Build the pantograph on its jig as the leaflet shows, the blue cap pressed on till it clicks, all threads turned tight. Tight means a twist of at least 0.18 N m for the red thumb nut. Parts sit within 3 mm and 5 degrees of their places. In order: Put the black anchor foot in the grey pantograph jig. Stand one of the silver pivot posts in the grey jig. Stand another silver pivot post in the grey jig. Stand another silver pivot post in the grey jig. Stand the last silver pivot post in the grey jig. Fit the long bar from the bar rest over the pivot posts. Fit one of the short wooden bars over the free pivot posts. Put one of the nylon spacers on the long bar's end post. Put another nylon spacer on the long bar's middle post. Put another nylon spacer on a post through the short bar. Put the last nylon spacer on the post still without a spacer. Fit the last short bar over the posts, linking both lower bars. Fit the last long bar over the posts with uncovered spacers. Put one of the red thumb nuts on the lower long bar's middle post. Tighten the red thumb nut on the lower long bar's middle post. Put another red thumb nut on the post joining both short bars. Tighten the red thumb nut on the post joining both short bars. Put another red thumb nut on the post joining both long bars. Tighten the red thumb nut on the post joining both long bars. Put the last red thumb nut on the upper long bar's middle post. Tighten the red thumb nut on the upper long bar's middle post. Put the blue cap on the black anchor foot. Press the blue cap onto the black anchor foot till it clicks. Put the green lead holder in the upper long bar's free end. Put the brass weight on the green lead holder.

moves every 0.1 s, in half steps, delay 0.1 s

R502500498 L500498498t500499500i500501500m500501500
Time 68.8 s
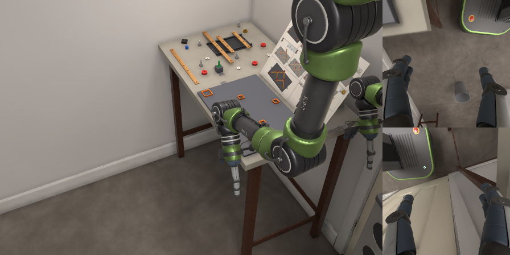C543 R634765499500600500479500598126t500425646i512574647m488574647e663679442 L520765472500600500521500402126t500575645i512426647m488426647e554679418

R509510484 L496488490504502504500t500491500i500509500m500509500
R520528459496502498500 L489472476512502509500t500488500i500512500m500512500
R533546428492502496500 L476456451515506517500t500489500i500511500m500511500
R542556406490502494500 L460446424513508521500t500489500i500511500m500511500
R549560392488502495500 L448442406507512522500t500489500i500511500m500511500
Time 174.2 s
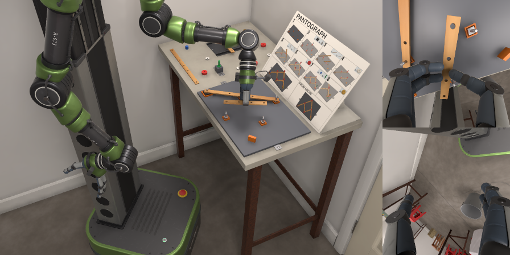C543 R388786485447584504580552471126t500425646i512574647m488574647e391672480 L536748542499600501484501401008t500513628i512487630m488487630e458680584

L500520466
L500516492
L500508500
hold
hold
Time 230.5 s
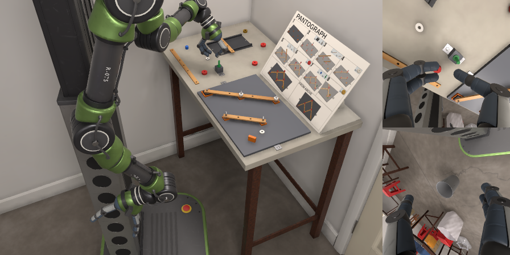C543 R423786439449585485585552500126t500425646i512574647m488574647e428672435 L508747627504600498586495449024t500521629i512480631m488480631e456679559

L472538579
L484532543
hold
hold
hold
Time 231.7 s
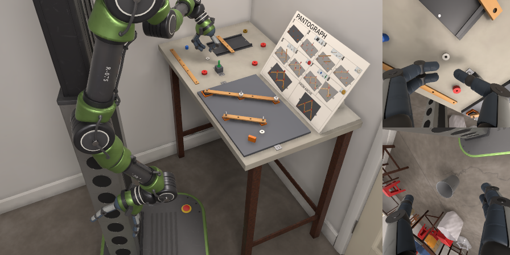C543 R423786439449584485585552500126t500425646i512574647m488574647e428672435 L502753644503600498586496449024t500521629i512480631m488480631e461678575

L508556508
L506552510
L504542506
L502530502
L500520498
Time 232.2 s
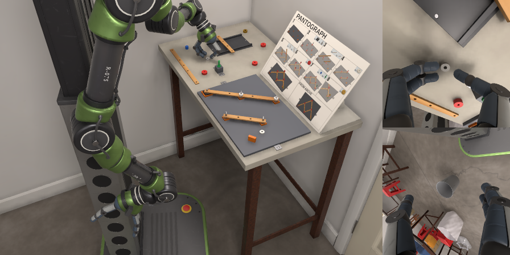C543 R423786439449584485585552500126t500425646i512574647m488574647e428672435 L504764646503600498586496449024t500521629i512480631m488480631e463676581

L500512498
hold
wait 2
L500506498m500499500
Lt500496500i500504500m500504500
Li500505500
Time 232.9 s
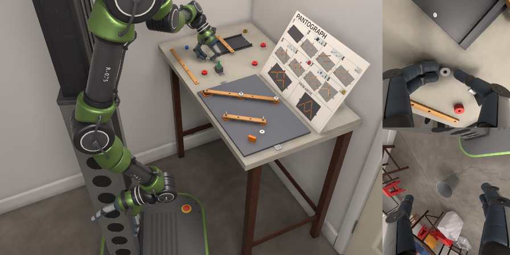C543 R423786439449585485585552500126t500425646i512574647m488574647e428672435 L504766646503600498586496449024t500521629i512480630m488480630e463676581

hold
Lt500496501i500504501m500504501
L498506500t500496501i500504501m500504501
Lt500496501i500504501m500504501
Lt500496500i500505500m500505500
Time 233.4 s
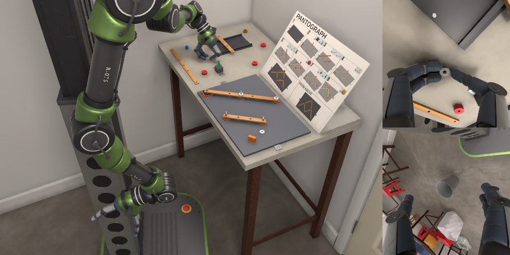C543 R423786439449585485585552500126t500425646i512574647m488574647e428672435 L504766646504600498586496449012t500516629i512487631m488486631e463676581

L498506498t500496500i500505500m500505500
Lt500496500i500505500m500505500
Lt500500501i500501500m500501500
Lt500499499i500501499m500501499
hold
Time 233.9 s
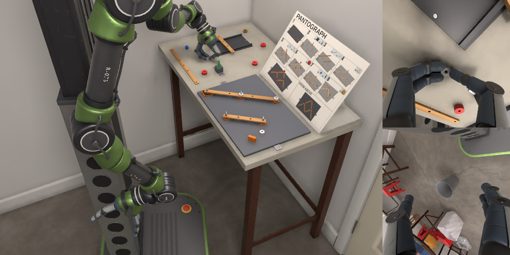C543 R423786439449585485585552500126t500425646i512574647m488574647e428672435 L504766646504600498586496449007t500514629i512490631m488489631e463676581

hold
L498500498t500499500
L498494498
L498482498
L500468498
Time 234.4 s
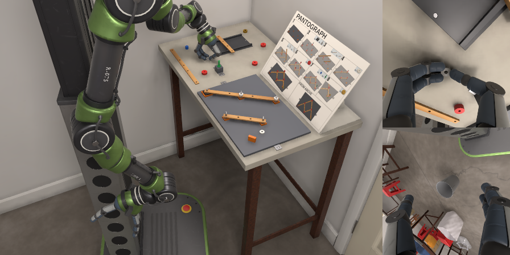C543 R423786439449584485585552500126t500425646i512574647m488574647e428672435 L504765646503600498586496449008t500514629i512489630m488489630e463676581

L500456498
L500450496
L500452498
L500460498
L500476500
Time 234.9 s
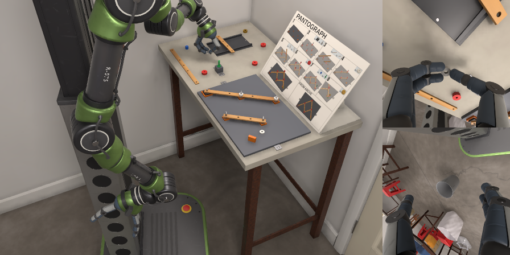C543 R423786439449584485585552500126t500425646i512574647m488574647e428672435 L504756646503600498586496449008t500514629i512489630m488489630e462677577

hold
L498496500
hold
hold
L506472490
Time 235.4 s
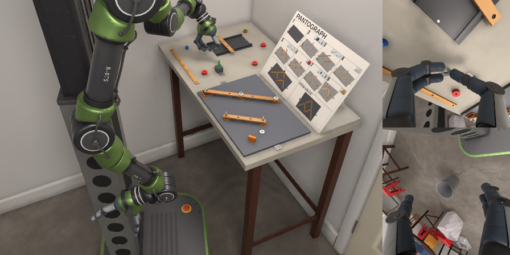C543 R423786439449584485585552500126t500425646i512574647m488574647e428672435 L504754646503600498586496449008t500514629i512489630m488489630e462677577

L515448475
L537448442
L558468409
L575486384
L578494376
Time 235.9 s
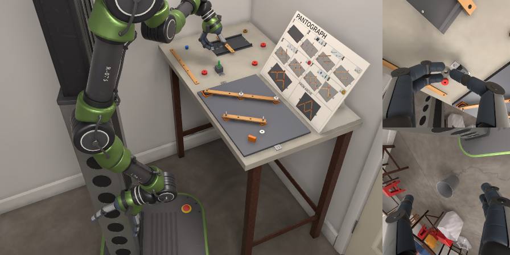C543 R423786439449584485585552500126t500425646i512574647m488574647e428672435 L513746633503600498586497449008t500514629i512489630m488489630e459679565

L576498374
L570500373
L560500369
L550500366
L534500360
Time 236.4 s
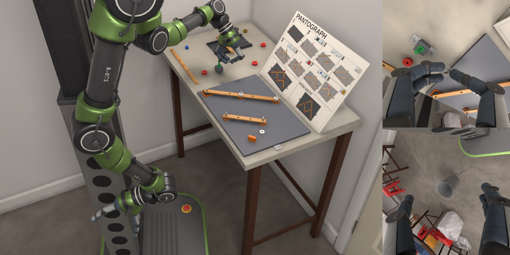C543 R423786439449584485585552500126t500425646i512574647m488574647e428672435 L528746604503600499586497449008t500514629i512489630m488489630e451679552

L519500357
L501500356
L489500356
L475500359
L465500359
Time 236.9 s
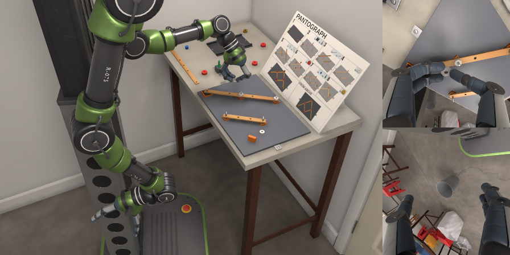C543 R423786439449584485585552500126t500425646i512574647m488574647e428672435 L528746571503600499586497449008t500514629i512489630m488489630e434677547

L459500360
L458502364
L464510382
L471520403
L483526441
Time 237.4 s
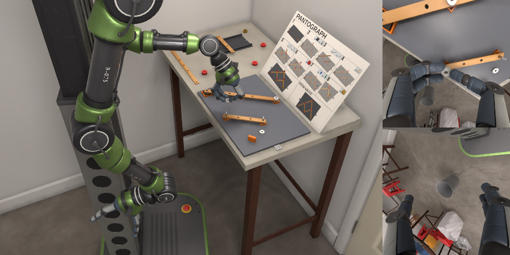C543 R423786439449585485585552500126t500425646i512574647m488574647e428672435 L520747543503600499586497449008t500514629i512489630m488489630e419672559

L491526472
L498518492
hold
hold
hold
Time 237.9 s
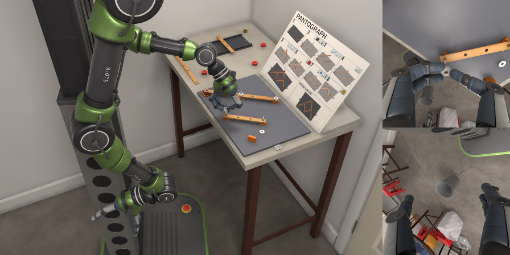C543 R423786439449585485585552500126t500425646i512574647m488574647e428672435 L518751540503600498586496449008t500514629i512489630m488489630e419672561

hold
hold
L500502502
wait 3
L502504506
L504508510
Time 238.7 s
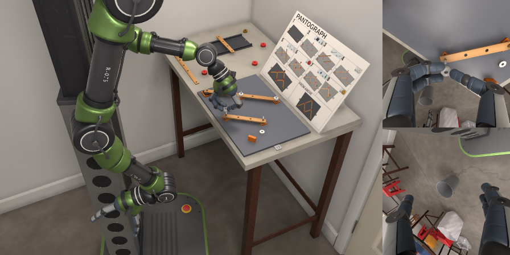C543 R423786439449585485585552500126t500425646i512574647m488574647e428672435 L518751540503600498586496449008t500514629i512489630m488489630e419672561

L504512510
L504514508
L502514504
L502514502
L500514500
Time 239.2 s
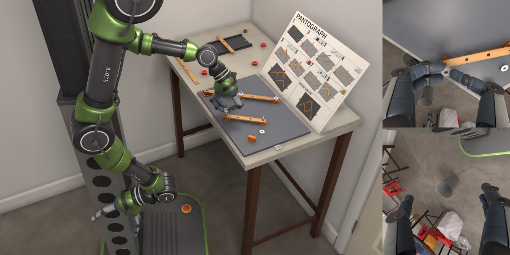C543 R423786439449585485585552500126t500425646i512574647m488574647e428672435 L519754542503600498586496449008t500514629i512489630m488489630e421673560

L500514500
L500514500
L500512500
L500512500
L500514500
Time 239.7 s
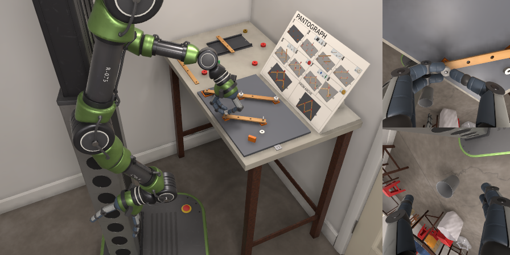C543 R423786439449585485585552500126t500425646i512574647m488574647e428672435 L519757542503600498586496449008t500514629i512489630m488489630e421673560

L500514500
L500512502
L500508502
hold
hold
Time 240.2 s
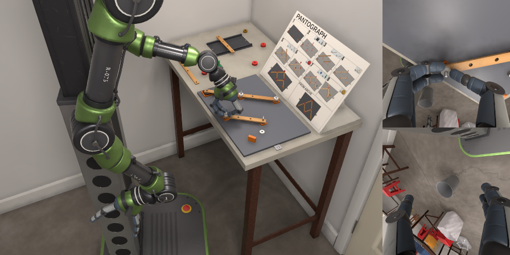C543 R423786439449585485585552500126t500425646i512574647m488574647e428672435 L519759542503600498586496449008t500514629i512490630m488489630e422673559

L500500500
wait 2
Li500501500m500501500
Lt500501500i500499500m500499500
Lt500503500i500497500m500498500
Lt500504500i500496500m500496500
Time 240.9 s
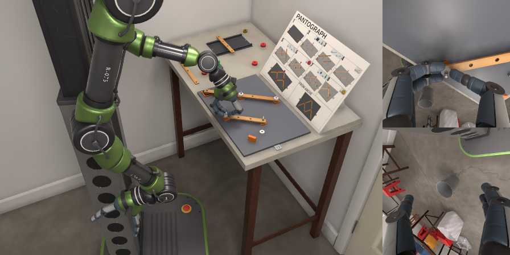C543 R423786439449585485585552500126t500425646i512574647m488574647e428672435 L519759542503600498586496449009t500515629i512489630m488488630e422673559

Lt500505500i500494500m500494500
Lt500503500i500494500
hold
L500498500m500498500
L500492500
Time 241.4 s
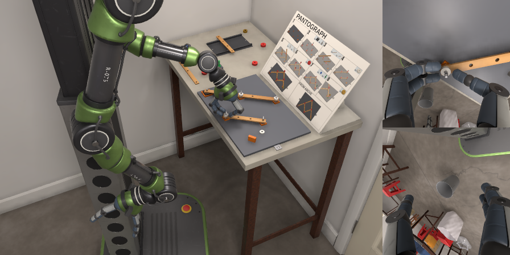C543 R423786439449585485585552500126t500425646i512574647m488574647e428672435 L519759542503600498586496449020t500519629i512482630m488482630e422673559

L500484500
L500472500
L504464498t500502500i500498500m500498500
L521462483
L546464466
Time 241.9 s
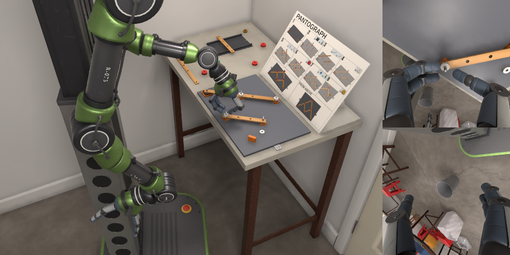C543 R423786439449585485585552500126t500425646i512574647m488574647e428672435 L520753541503600498586496449023t500521629i512481630m488481630e421673560

L577476444
L599490429
L608500421
L608504421
L593508432
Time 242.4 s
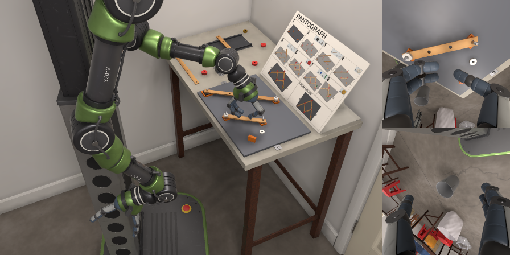C543 R423786439449585485585552500126t500425646i512574647m488574647e428672435 L538751528503600498586496449024t500521629i512480630m488480631e437678561

L572510447
L541508468
L517502485
hold
hold
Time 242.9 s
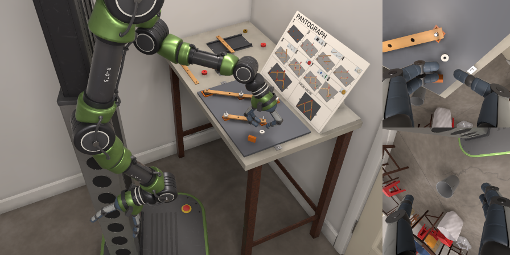C543 R423786439449584485585552500126t500425646i512574647m488574647e428672435 L550752518503600498586497449024t500521629i512480630m488480631e454680557

hold
hold
L502520506
L505538512
L505548514
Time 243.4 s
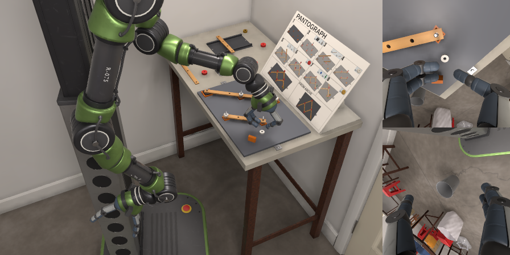C543 R423786439449585485585552500126t500425646i512574647m488574647e428672435 L551754519503600498586496449024t500521629i512480630m488480631e454679557

L505544512
L502536508
L500528506500498500500
L498518502
L498510500
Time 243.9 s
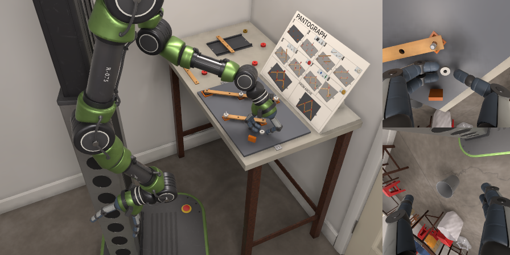C543 R423786439449584485585552500126t500425646i512574647m488574647e428672435 L551763521503600498586496449024t500521629i512480630m488480631e457679556

hold
L498504500t500501501
Li500499501
Lm500499501
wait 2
L498506500
L498508500t500497501i500503501m500503501
Lt500496501i500504501m500504501
hold
Lt500496500i500505500m500505500
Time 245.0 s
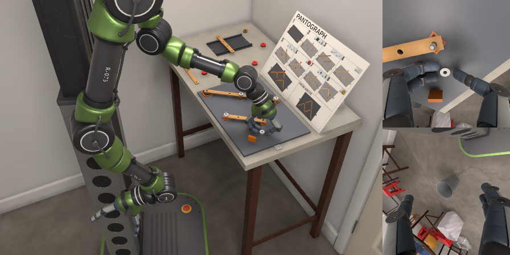C543 R423786439449585485585552500126t500425646i512574647m488574647e428672435 L552763521504600498586496450020t500519629i512482630m488482630e457679556

Lt500496500i500505500m500505500
Lt500496500i500505500m500505500
Lt500496501i500504501m500504501
Lt500496501i500504501m500504501
Lt500501501i500500501m500500501
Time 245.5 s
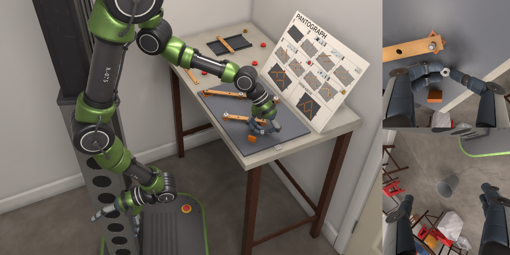C543 R423786439449585485585552500126t500425646i512574647m488574647e428672435 L552763521504600498586496450008t500514629i512488630m488488630e457679556

Lt500500499i500501499m500501499
L496508502
L498504502
L498498502
L498488502
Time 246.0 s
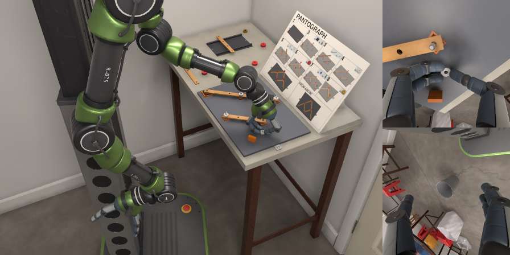C543 R423786439449585485585552500126t500425646i512574647m488574647e428672435 L552763521503600498586496450008t500514628i512489630m488489630e457680556

L498476502
L498464500
L498460500
L498462500
L500468500
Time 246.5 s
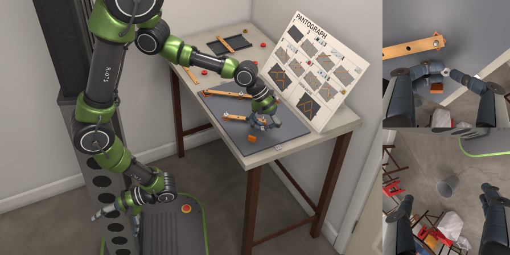C543 R423786439449584485585552500126t500425646i512574647m488574647e428672435 L551757521503600498586496450008t500514628i512489630m488489630e455680556

L500480500
hold
hold
hold
L501488520
L502478542
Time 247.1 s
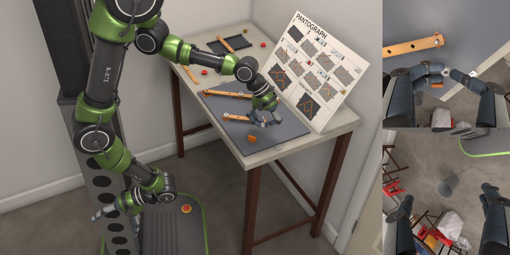C543 R423786439449584485585552500126t500425646i512574647m488574647e428672435 L551754521503600498586496450008t500514628i512489630m488489630e454680557

L503470560
L503472562500502500500
L502490544
L501508522
L500514506500500500500
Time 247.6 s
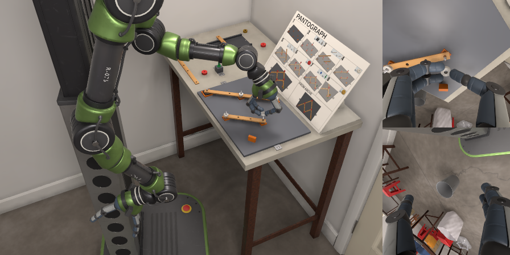C543 R423786439449585485585552500126t500425646i512574647m488574647e428672435 L552750532503600498586496449008t500514628i512489630m488489630e452679557

hold
hold
hold
L502504504
L504508508t500499500
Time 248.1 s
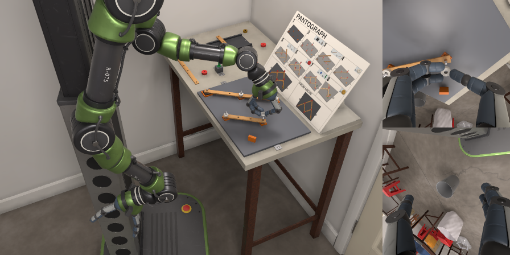C543 R423786439449584485585552500126t500425646i512574647m488574647e428672435 L552751532503600498586496449008t500514628i512489630m488489630e452679557

L504510510
L502512508
L500512504
L500512502
L500514500
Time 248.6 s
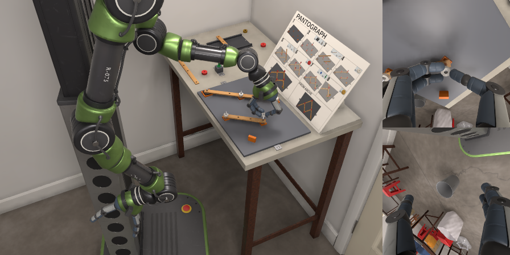C543 R423786439449584485585552500126t500425646i512574647m488574647e428672435 L553754534503600498586496449008t500514629i512489630m488488630e453679557

L500516500
L498516500
L498512500
L500510500
L500512500
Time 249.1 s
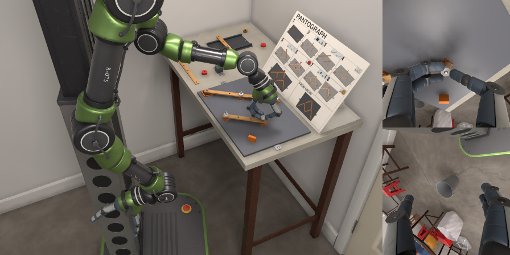C543 R423786439449584485585552500126t500425646i512574647m488574647e428672435 L553757534503600498586496449008t500514629i512489630m488488630e454680556

L500512500
L498512500
hold
hold
hold
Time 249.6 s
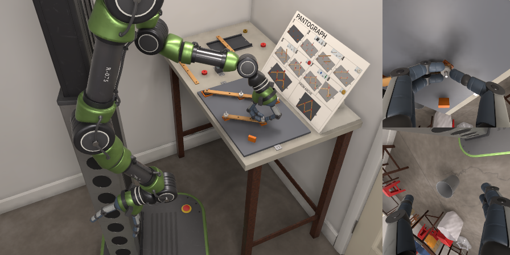C543 R423786439449584485585552500126t500425646i512574647m488574647e428672435 L553759534503600498586496449008t500514629i512489630m488488630e455680556

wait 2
Lt500501500i500499500m500499500
Lt500502500i500497500m500497500
Lt500504500i500496500m500496500
Lt500504500i500494500m500494500
hold
Lt500502501
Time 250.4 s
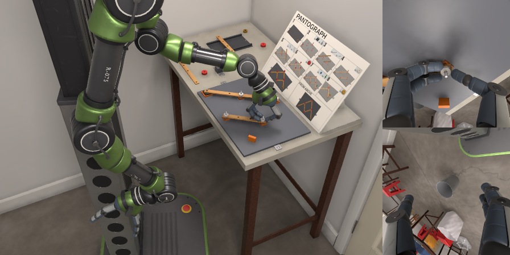C543 R423786439449584485585552500126t500425646i512574647m488574647e428672435 L553759534503600498586496449016t500518629i512484630m488484630e455680556

L500498500
L500492500
L500482500
L498472500i500499501
L498462506t500503500i500496501m500497501
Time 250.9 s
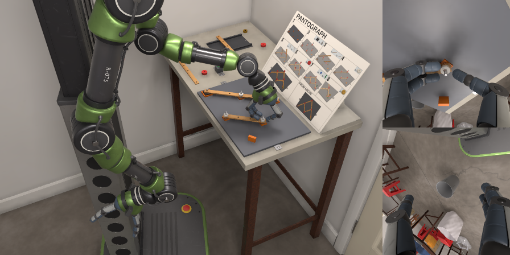C543 R423786439449584485585552500126t500425646i512574647m488574647e428672435 L553757534503600498586496449020t500519630i512482630m488482630e454680557

L493454530500494500500
L487452561500488500500i500497500
L477466599500480500500m500498500
L472482629500474502500
L467496646500470502500
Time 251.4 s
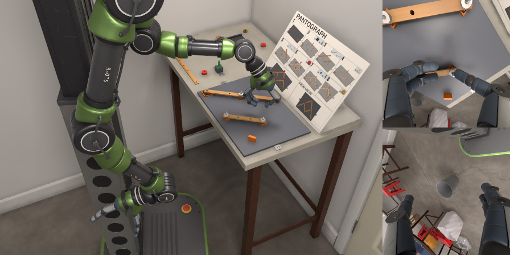C543 R423786439449584485585552500126t500425646i512574647m488574647e428672435 L550749549503600498591496458026t500522630i512479631m488479631e447679556

L467500652500468502500
L467500652502468502500
L467500654502468502500
L467500654502470502500
L467502654502470502500
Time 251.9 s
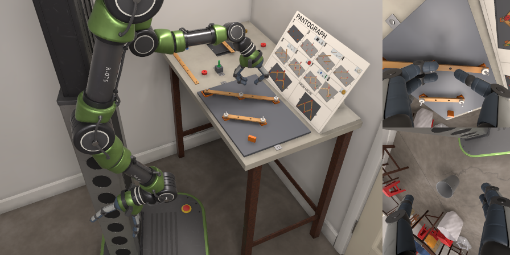C543 R423786439449585485585552500126t500425646i512574647m488574647e428672435 L543748583503600498598497482027t500522630i512479631m488478631e447679553

L467500654502468502500
L467500654502468502500
L467500654502468504500
L467500654502470504500
L467500654502470502500
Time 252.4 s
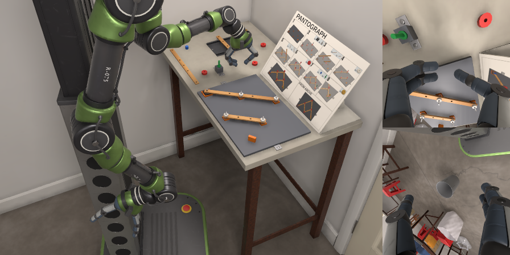C543 R423786439449585485585552500126t500425646i512574647m488574647e428672435 L536749617502600498600498506027t500522630i512479631m488478631e457679558

L467500654502468502500
L467500654502468502500
L469500654502468502500
L469498652502470502500
L469500646502470502500
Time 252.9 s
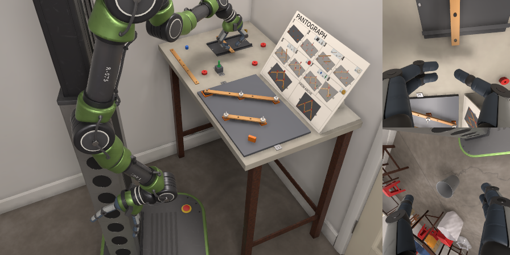C543 R423786439449584485585552500126t500425646i512574647m488574647e428672435 L530749648501600499596499527027t500522630i512479631m488478631e465678571

L472512621502474502500
L478524591502480502500
L488522551
L495510520
hold
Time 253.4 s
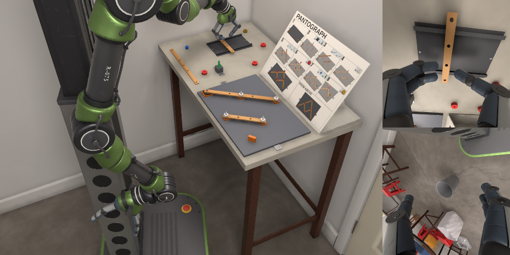C543 R423786439449584485585552500126t500425646i512574647m488574647e428672435 L526753670500600499591500542027t500522630i512479631m488478631e472672589

hold
hold
hold
hold
hold
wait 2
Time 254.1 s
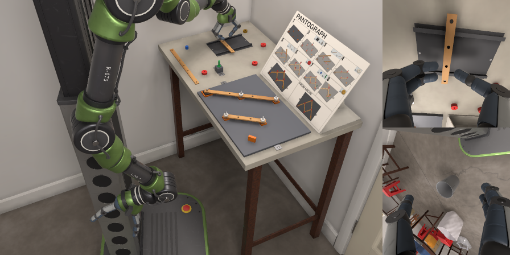C543 R423786439449584485585552500126t500425646i512574647m488574647e428672435 L525753670500600500591500542027t500522630i512479631m488478631e472672589

L496514502
L494532508
L493542512
L494540510
L496530506
L498522502
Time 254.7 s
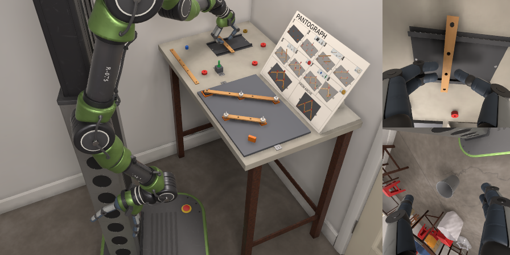C543 R423786439449584485585552500126t500425646i512574647m488574647e428672435 L525760672500600500591500542027t500522630i512479631m488478631e474669594

L498514500
L498508498
hold
L500500498
hold
